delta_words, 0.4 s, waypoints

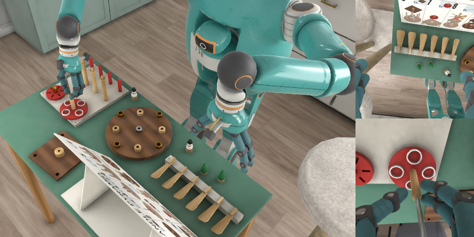R -333 892 896, -8 96 -26, 80 -9 -59, 17, tips 0 -19 146, 12 16 147, -12 16 147. L 128 668 506, 0 100 0, -78 0 62, 126, tips 0 75 145, 12 -74 147, -12 -74 147. Base. Camera 976, 3 75 66, 100 -4 0

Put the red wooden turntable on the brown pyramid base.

R left 2 down 1 near 3 tipaway 0 close 14t500508500i500492500m500492500 L right 0 B500500500
